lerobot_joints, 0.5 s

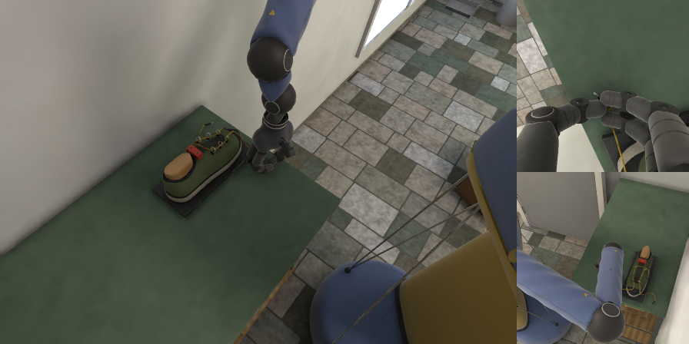R joints 89 54 -122 124 -62 -19 126, 533 -306 25, 0 0 -100, 87 50 0, 0, tips 0 -6 159, 15 6 161, -15 8 159. Torso joints 823. Base. Camera 585 218 792, -2 -54 -84, -100 -4 5
{"j1.pos": 89.2, "j2.pos": 53.6, "j3.pos": -122.4, "j4.pos": 124.2, "j5.pos": -62.1, "j6.pos": -18.7, "j7.pos": 126.2, "grip.pos": 0, "thumb_x.pos": 0.0, "thumb_y.pos": -6.4, "thumb_z.pos": 159.1, "index_x.pos": 15.2, "index_y.pos": 5.6, "index_z.pos": 161.3, "middle_x.pos": -15.2, "middle_y.pos": 7.8, "middle_z.pos": 159.4, "t1.pos": 823.4, "forward.pos": 0.0, "left.pos": 0.0, "turn_left.pos": 0.0}

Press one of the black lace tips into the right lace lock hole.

{"j1.pos": 86.3, "j2.pos": 51.9, "j3.pos": -122.4, "j4.pos": 124.3, "j5.pos": -60.5, "j6.pos": -21.3, "j7.pos": 127.3, "grip.pos": 0, "thumb_x.pos": 0.0, "thumb_y.pos": -3.1, "thumb_z.pos": 156.7, "index_x.pos": 15.2, "index_y.pos": 0.7, "index_z.pos": 158.7, "middle_x.pos": -15.2, "middle_y.pos": 7.6, "middle_z.pos": 159.4, "t1.pos": 823.5, "forward.pos": 0.0, "left.pos": 0.0, "turn_left.pos": 0.0}
